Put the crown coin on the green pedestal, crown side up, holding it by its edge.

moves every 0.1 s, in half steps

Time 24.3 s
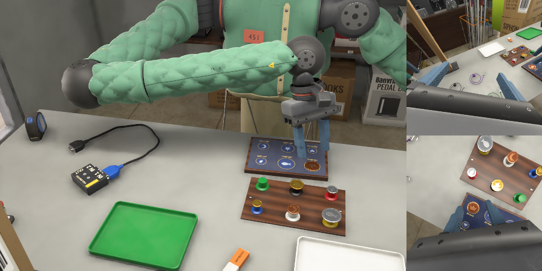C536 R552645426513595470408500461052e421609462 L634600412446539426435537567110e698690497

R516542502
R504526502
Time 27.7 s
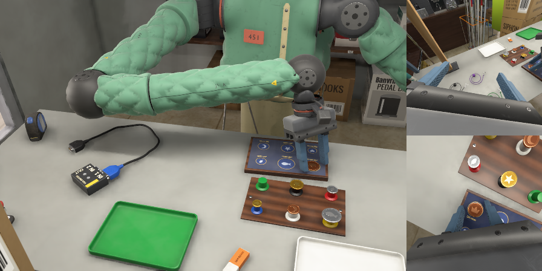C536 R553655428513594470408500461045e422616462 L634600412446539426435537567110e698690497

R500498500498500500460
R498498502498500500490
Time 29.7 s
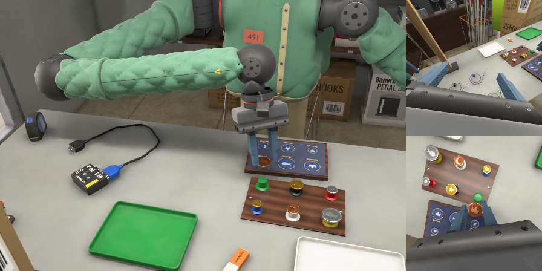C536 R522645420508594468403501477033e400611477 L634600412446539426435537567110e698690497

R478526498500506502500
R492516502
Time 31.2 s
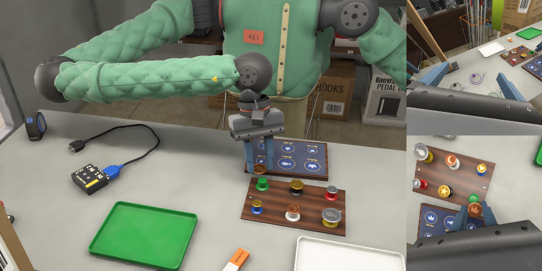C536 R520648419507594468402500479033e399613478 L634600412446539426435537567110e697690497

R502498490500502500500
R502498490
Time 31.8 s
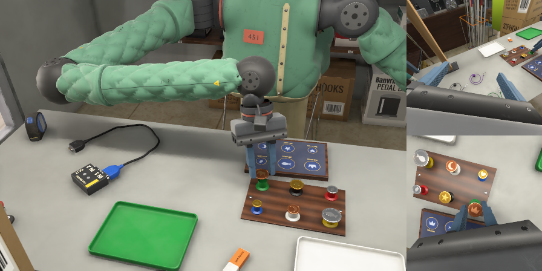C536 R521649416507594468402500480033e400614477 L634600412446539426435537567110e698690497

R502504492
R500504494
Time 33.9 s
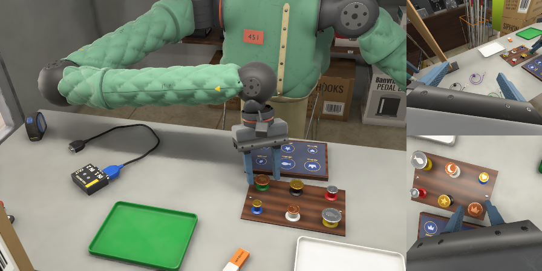C536 R521651414507594468402500480060e401615476 L634600412446539426435537567110e698690497

R498460508
R498436512
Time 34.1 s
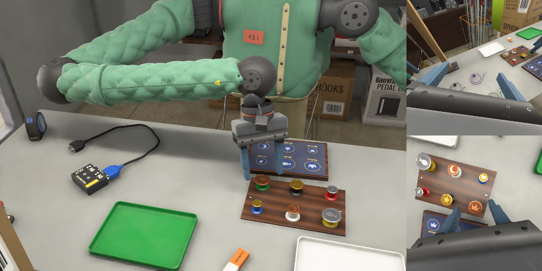C536 R521646415507594467402500480064e401613476 L634600412446539426435537567110e698690497

R496420516
R496418520
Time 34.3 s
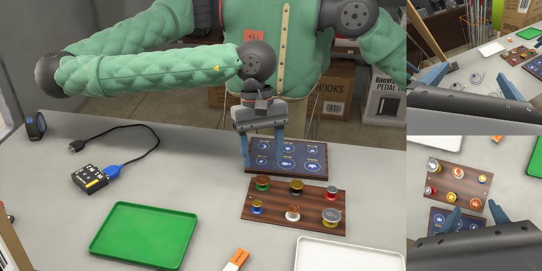C536 R521638416507594467402500480064e401609476 L634600412446539426435537567110e697690497

R494424520
R496436518
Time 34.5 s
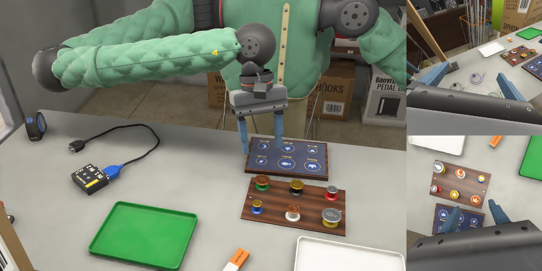C536 R521631418507594467402500480064e400605476 L634600412446539426435537567110e697690497

R496448516
R496462512
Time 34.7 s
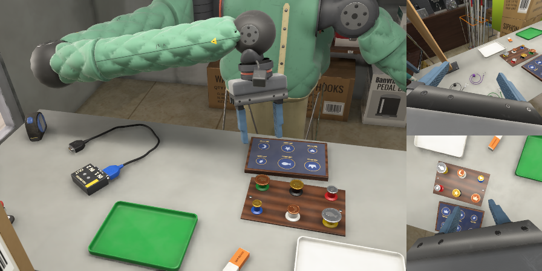C536 R520626419506594467402500480064e400602476 L634600412446539426435537567110e697690497

R498478508
R498488504
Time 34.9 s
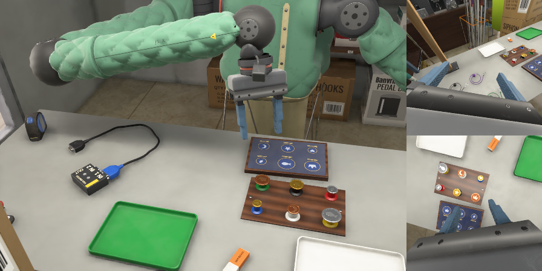C536 R520624420506594467402500480064e400600476 L634600412446539426435537567110e697690497

hold
hold
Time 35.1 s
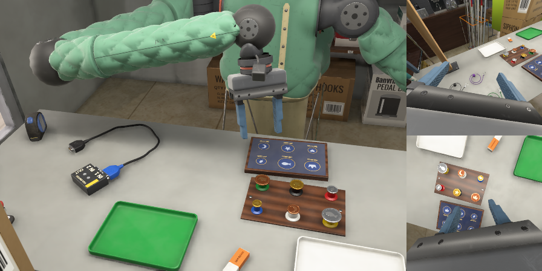C536 R520624420506594467402500480064e400600476 L634600412446539426435537567110e697690497

hold
hold
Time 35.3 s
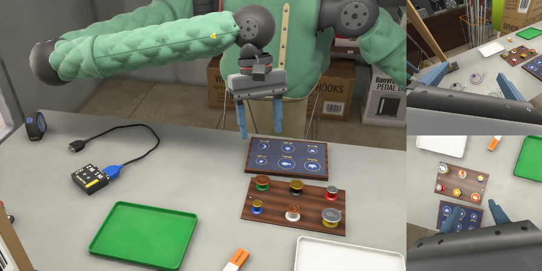C536 R520624420506594467402500480064e400600476 L634600412446539426435537567110e698690497

hold
R498498504
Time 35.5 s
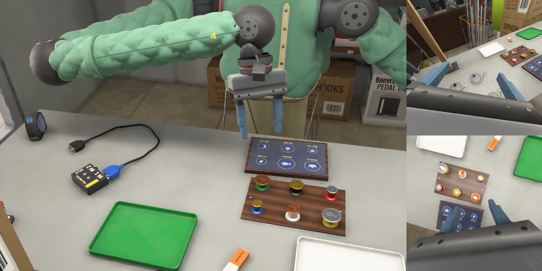C536 R520624420506594467402500480064e400600476 L634600412446539426435537567110e698690497

hold
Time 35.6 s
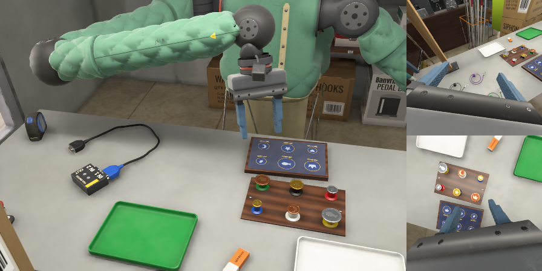C536 R520624420506594467402500480064e400600476 L634600412446539426435537567110e697690497

hold
hold
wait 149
done
